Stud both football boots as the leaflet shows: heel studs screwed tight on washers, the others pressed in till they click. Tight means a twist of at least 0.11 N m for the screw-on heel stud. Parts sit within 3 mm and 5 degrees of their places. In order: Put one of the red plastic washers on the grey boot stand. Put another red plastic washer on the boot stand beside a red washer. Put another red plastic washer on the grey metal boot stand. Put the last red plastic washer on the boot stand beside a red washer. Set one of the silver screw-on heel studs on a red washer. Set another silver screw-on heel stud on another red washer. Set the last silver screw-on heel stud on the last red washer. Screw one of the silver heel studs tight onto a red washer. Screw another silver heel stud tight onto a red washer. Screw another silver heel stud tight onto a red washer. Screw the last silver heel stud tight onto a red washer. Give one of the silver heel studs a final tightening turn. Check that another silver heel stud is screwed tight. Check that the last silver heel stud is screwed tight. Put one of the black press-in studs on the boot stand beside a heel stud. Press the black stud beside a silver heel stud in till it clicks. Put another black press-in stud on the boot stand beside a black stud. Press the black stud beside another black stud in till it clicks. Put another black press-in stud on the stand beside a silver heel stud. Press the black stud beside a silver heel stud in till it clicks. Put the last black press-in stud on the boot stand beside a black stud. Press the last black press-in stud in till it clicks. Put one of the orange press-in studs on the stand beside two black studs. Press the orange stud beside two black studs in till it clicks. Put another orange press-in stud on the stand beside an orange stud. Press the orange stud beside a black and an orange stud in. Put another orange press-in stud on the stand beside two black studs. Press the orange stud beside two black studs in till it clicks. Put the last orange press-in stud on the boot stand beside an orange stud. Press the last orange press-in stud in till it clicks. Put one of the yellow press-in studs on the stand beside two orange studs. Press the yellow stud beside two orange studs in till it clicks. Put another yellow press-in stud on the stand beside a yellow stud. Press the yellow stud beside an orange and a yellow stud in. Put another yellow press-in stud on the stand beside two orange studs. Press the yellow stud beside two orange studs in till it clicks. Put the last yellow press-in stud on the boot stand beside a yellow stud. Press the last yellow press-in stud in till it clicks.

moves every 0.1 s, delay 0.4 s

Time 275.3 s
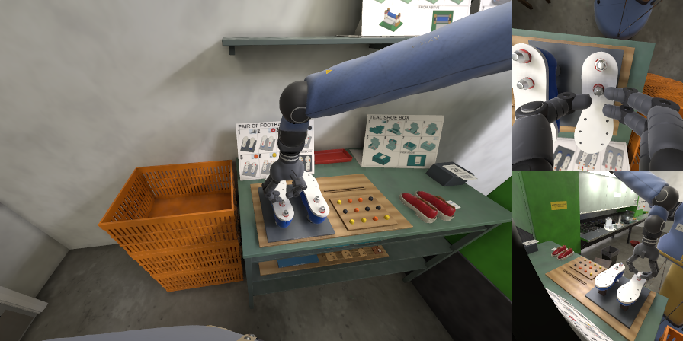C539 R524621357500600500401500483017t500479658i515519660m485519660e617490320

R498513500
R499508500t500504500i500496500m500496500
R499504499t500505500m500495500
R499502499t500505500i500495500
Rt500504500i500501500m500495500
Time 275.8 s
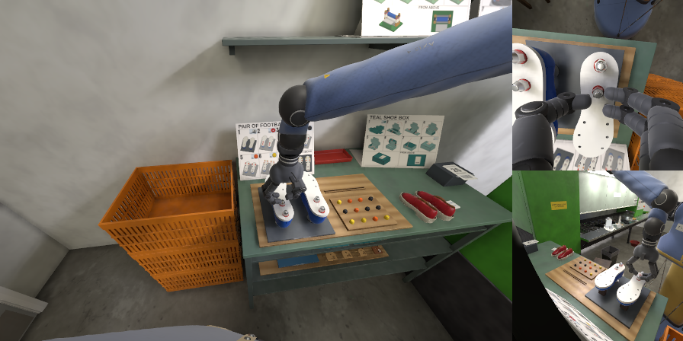C539 R524624357500600500401500483017t500479658i515519660m485519660e617492321

Rt500499500m500495500
Rm500495500
R498500499m500495500
R498500499500506500500t500502499i500498500m500499499
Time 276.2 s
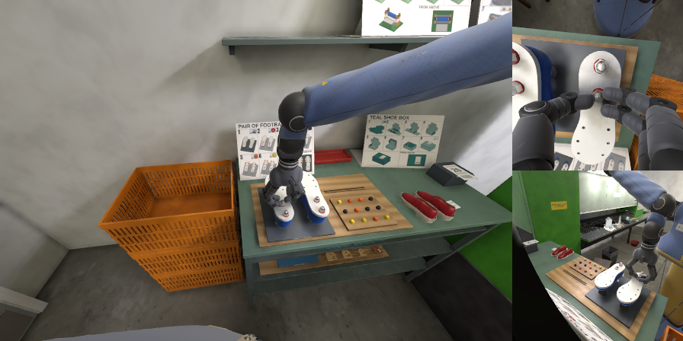C539 R524627357500600500401500483011t500483659i515517660m485515660e617494322

R499499499500513500500t500504498i500497499m500499499
R500499499500516500500e502503500
R500499499500516500500t500504498m500499499
R499499499500516499500t500505498i500497499
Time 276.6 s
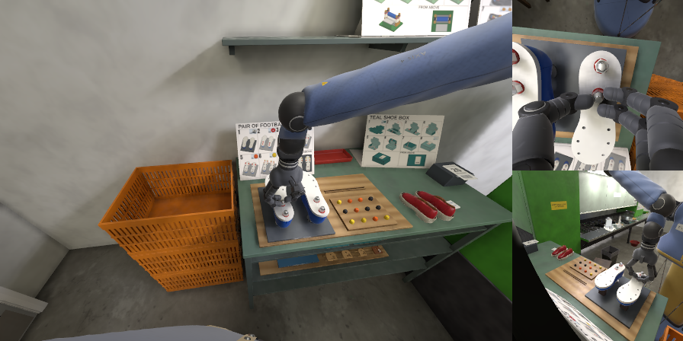C539 R524627357500600500401500483009t500482659i515518660m485510660e617494322

R499499499500516500500m500498499
R499499500500516500500i500496498
R499499500500516500500t500506497i500495498m500498499
R499499500500516500500
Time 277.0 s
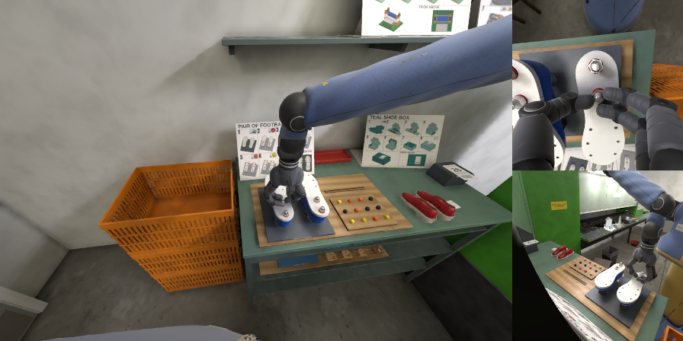C539 R525627357500600500400500504007t500483658i515517660m485509659e618495322

R499499500500515500500t500506497i500494497m500498499e502503500
R499500500500510500500t500507497i500493497
hold
hold
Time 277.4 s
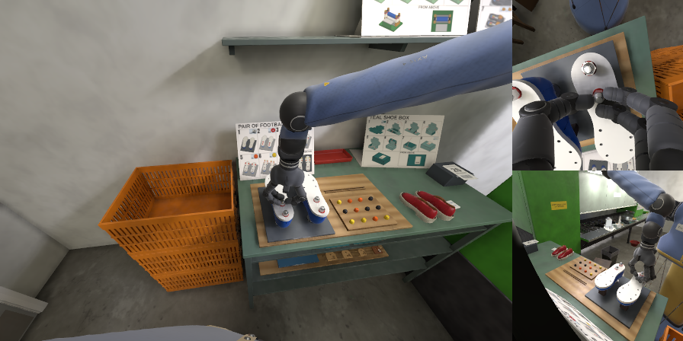C539 R525627357500600500404500528006t500484658i515517660m485507658e619497323

R498500501501501499500t500507497i500492496m500499500
R498500501501503499500
Rt500508496i500491495m500498499
R498500501500501500500
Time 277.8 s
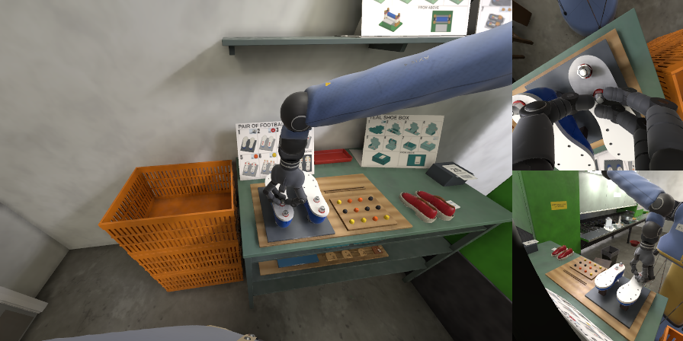C539 R525627356499600499409500541005t500484658i515517660m485506657e619498323

hold
Rt500509496i500490495m500498499
hold
R498500502500502500500t500510495i500489494m500498499
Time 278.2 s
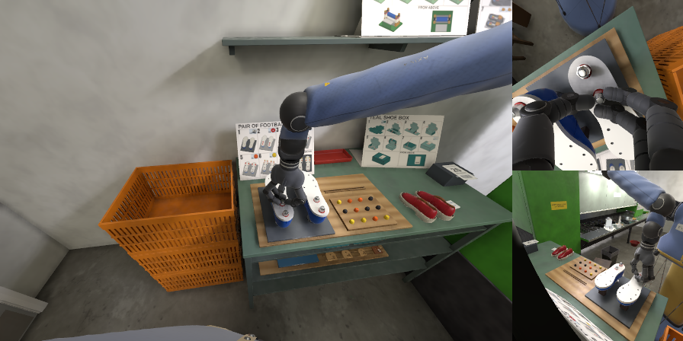C539 R525627356500600500410500544004t500485658i515517660m485505657e619498323

R498500502500503500500
Ri500488493
hold
Rt500511494i500487493m500499499
hold
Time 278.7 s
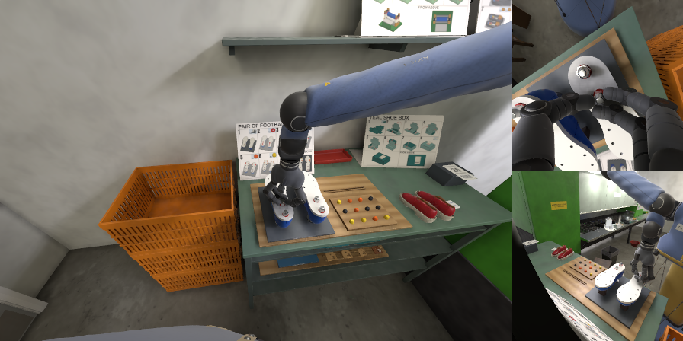C539 R525627356500600499411500545003t500485658i515517660m485502656e619498323

hold
R498500502501502500500t500512493i500486492m500498499
R498500502501503500500
R498500502500503500500
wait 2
R498499502t500509496i500489494
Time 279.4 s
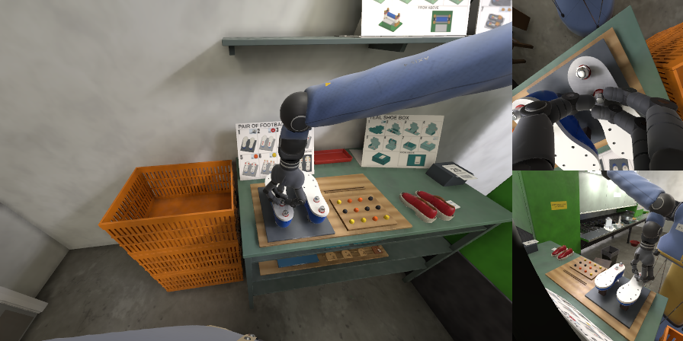C539 R525627356500600500412500547002t500485658i515517660m485501655e619498323

R498499502501499500500t500503499i500496498
R498498502t500499500i500501500m500501500
R498497502500499500500t500498500i500502500m500502500
R499494501500497500500t500496500i500504500m500504500
R499492500500495500500t500496500i500505500m500505501
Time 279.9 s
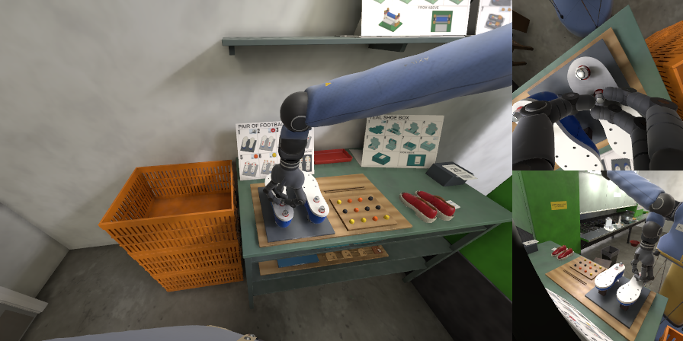C539 R525627356500600500413500548001t500485658i515517660m485500655e620499323

R499492499500491499500t500496500i500503500m500514503
R499494499500487499500t500498500i500499499m500514504
R498495499500484500500i500497500m500512504
R498495500500482500500e499493497
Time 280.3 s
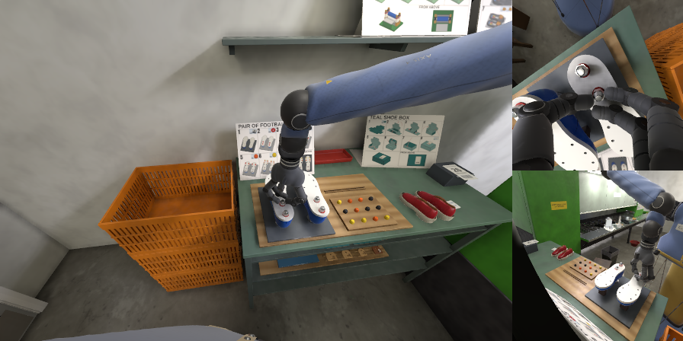C539 R525625356499600500411500545007t500482658i515520661m485502655e620498322

R499495500500480500500t500500501m500503502e498492497
R499495500500479500500m500502501e499493497
R498495499500478500500
R497494499500476500500
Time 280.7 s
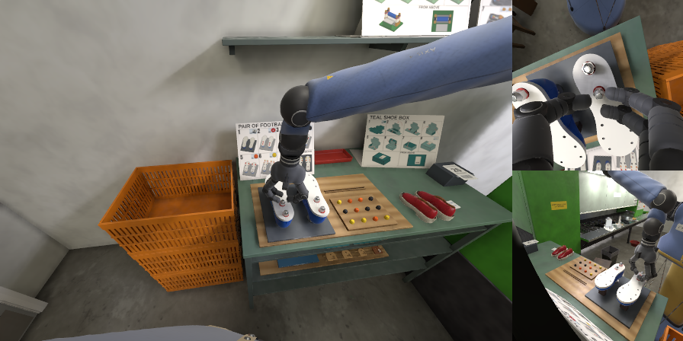C539 R525623356500600500404500526016t500479658i515520660m485516659e619495321

R497494499500474500500
R497494499500473500500e497491496
R497495499500471500500e493491497
R496495500500470500500e495491497
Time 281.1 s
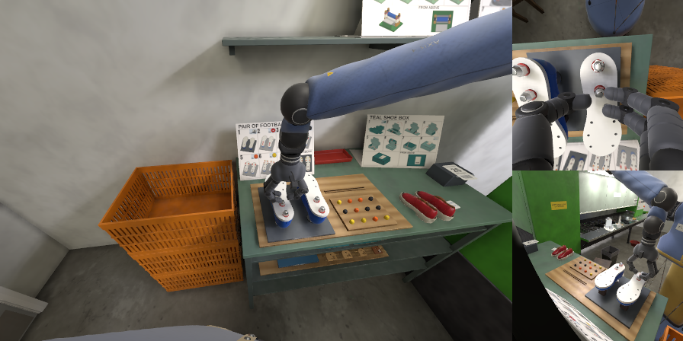C539 R525622356500600500400500494017t500479659i515519660m485519660e618492320

R495497500500472500500
R495500499500476500500
R497503499500484500500
R498504499500492500500
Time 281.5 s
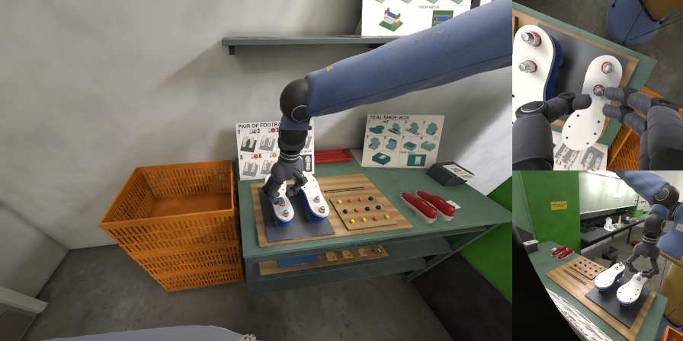C539 R524620356500600500411500454017t500479659i515519660m485519660e616487319

hold
hold
hold
R499500500
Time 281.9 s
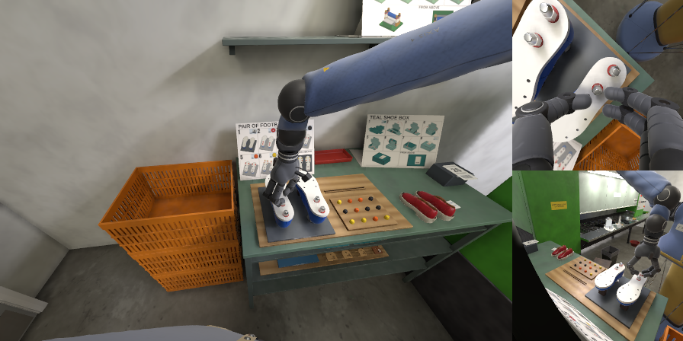C539 R523620356500600500429500429017t500479659i515519660m485519660e614486319

hold
hold
hold
R499499499500504500500
R499499499500511500500
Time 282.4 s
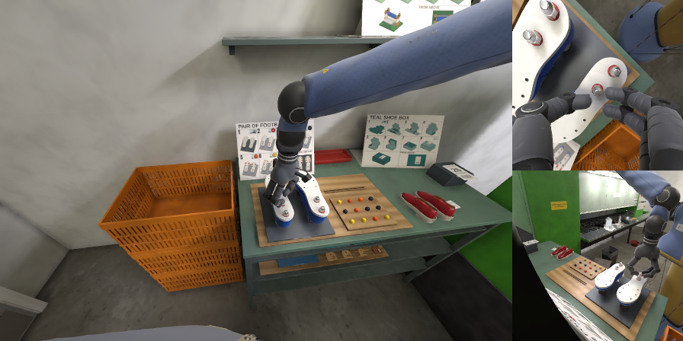C539 R523621356500600500430499429017t500479659i515519660m485519660e614486319

R499499500500519499500
R500499501500526499500e503505502
R500499501501530500500
R500499500501530500500
R500499500500526500500
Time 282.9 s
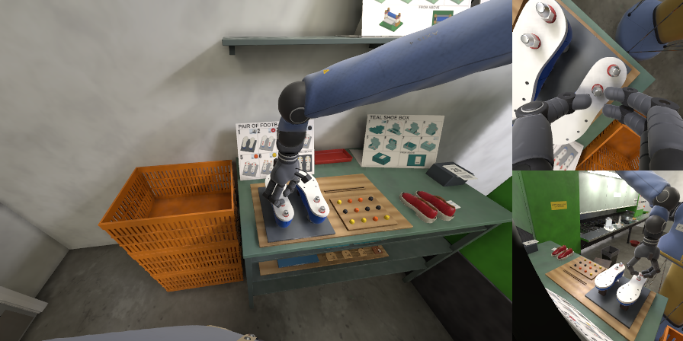C539 R523621356500600500425499434017t500479659i515519660m485519660e615487319

R500500500500520500500e503505501
R499507499500511500500
R498513499
R499513500
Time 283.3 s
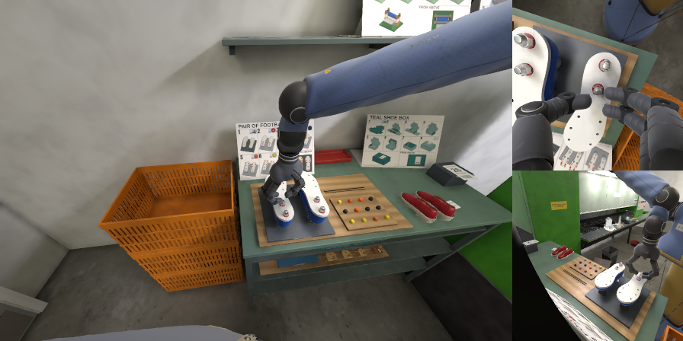C539 R524621357500600500405500470017t500479659i515519660m485519660e617490320

R499509500t500505500i500495500m500496500
R499505499m500495500
Rt500505500i500494500m500495500
R499500499t500499500i500499500m500495500
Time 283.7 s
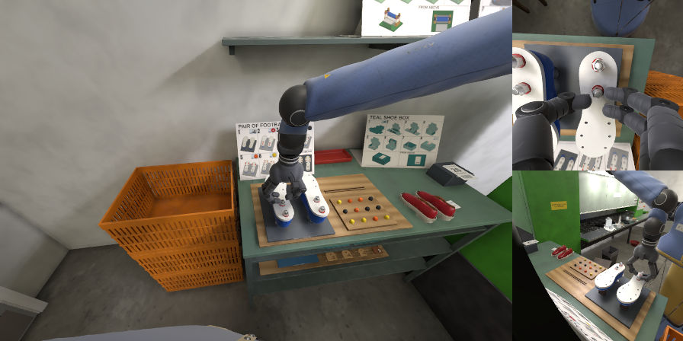C539 R524624357500600500401500489017t500479659i515519660m485519660e617493321

Rm500495500
Rm500495500
R499500499500502500500m500495500
R499499499500508500500t500503498i500497498m500499499
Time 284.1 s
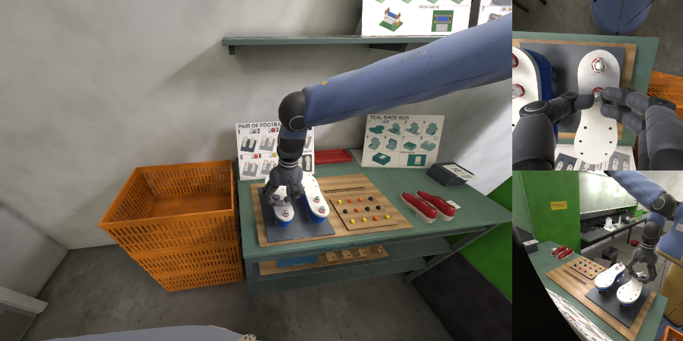C539 R524627357500600500401500489010t500483659i515516661m485515660e617495322

R500499500500514499500t500509495i500492496m500496496
R500500500500517499500t500514492i500488494m500492494
R499499499500518500500e503504500
R499499499500518500500i500486493
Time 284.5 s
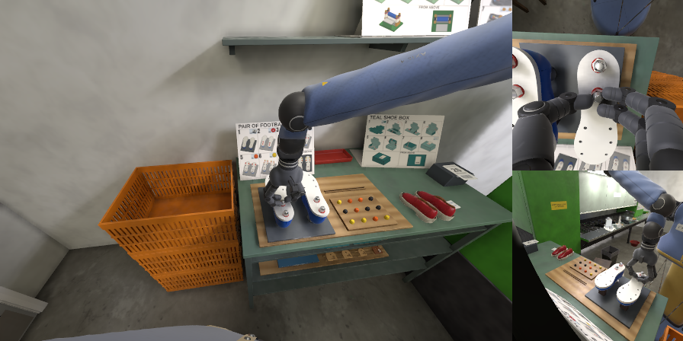C539 R524627357500600500401500490009t500482659i515516661m485509660e617495322

R499500499500518500500t500514491
R499500499500518500500i500485492
R499500499500517500500
R499500499500511500500
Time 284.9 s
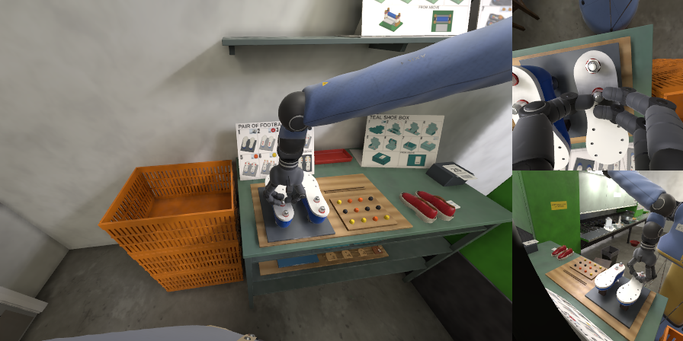C539 R525627357500600500401500513004t500483659i515517661m485503655e618496323

R498500500500505500500
hold
hold
R498500500500502499500
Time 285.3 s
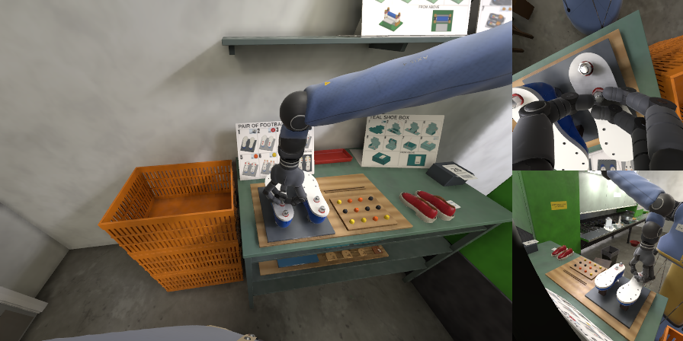C539 R525627357500600500407500537003t500484659i515517661m485501654e619498323

R498500499500504499500
hold
hold
R498499500501500500500t500510494i500488494
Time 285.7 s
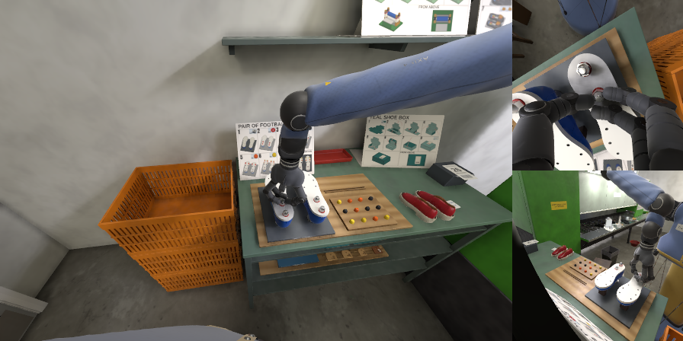C539 R525627357499600499409500541003t500484659i515517661m485501654e620499323

Rt500503498i500496498
R498498499500500500500t500499500i500501500m500501500e500498499
R498496500500499500500t500498500i500502500m500502500
R500490500500498500500t500496500i500504500m500504500
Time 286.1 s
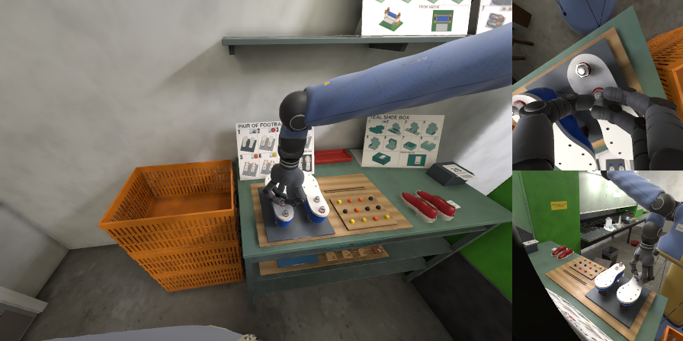C539 R525627357500600499410500543003t500484659i515517661m485501654e619499323

R504485500500497500500t500495500i500505500m500505501
R519483502500492500500t500497500i500502500m500513504
R536484504500486500500i500499499m500513504
R548489506500481500500t500501500m500511504e533491472
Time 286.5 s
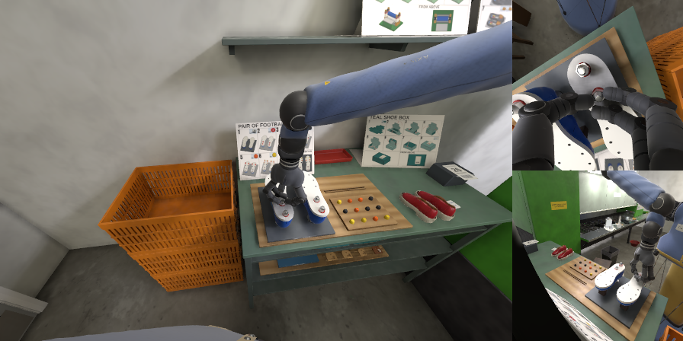C539 R525626357500600500409500542004t500483659i515517661m485501654e619498323

R552494507500479500500m500507503e532493472
R548497507500480499500e529497475
R540500505500484499500e524501480
R525503503500491499500
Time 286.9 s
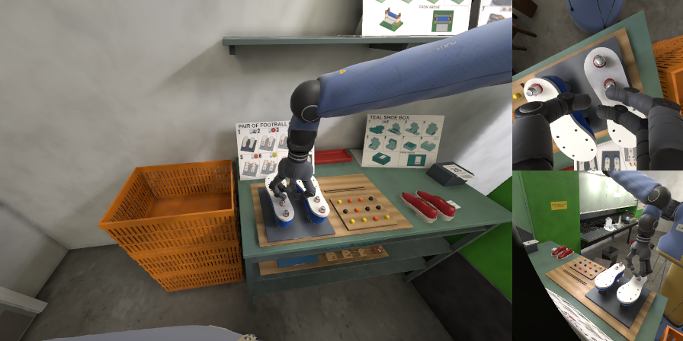C539 R534620358500600500405500531015t500479659i515521661m485512657e627494316

R512504501500496499500
R503503500
R500501500
hold
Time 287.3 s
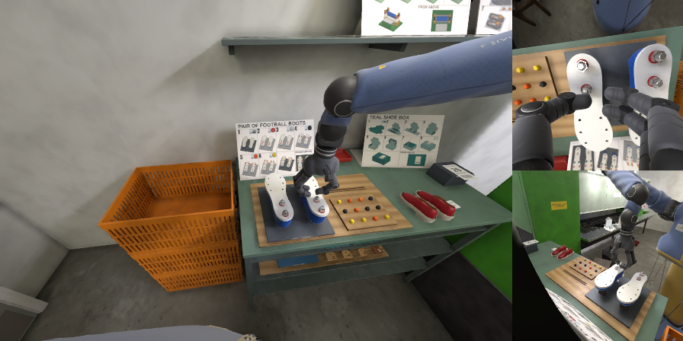C539 R554619361499600500400499503017t500480659i515519660m485518660e638492305

hold
hold
R499507499500499500500
R499514499
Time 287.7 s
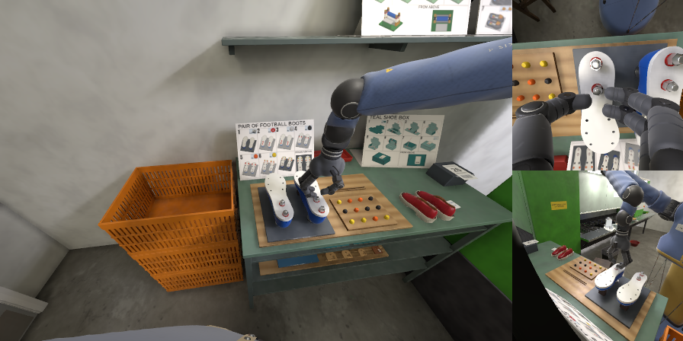C539 R558621362500600500400500499017t500480659i515519660m485519660e640493304

R499514499
R499508500t500505500i500496500m500496500
R499504499t500506500i500495500m500495500
Ri500495500
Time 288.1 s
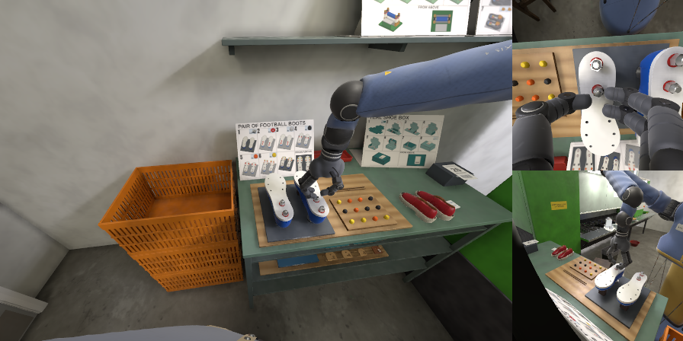C539 R558623362500600500400500498017t500480659i515519660m485519660e641494305

R499500499t500501500i500499500m500495500
Rt500499499i500500499m500495500
Rm500495500
R499500499500501500500m500495500
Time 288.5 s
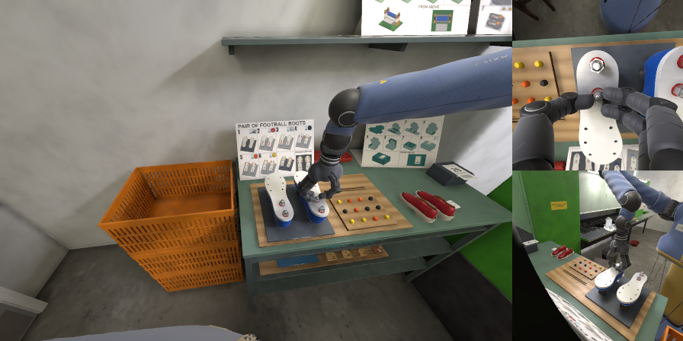C539 R558627361500600500400500498010t500483659i515517660m485515660e641497306

R499499499500507500500t500503499i500497499m500499499
R499499499500513500500t500508496i500493497m500496497e501502500
R500499499500516500500t500512494i500490496m500494495
R499499499500516500500t500512493i500490495
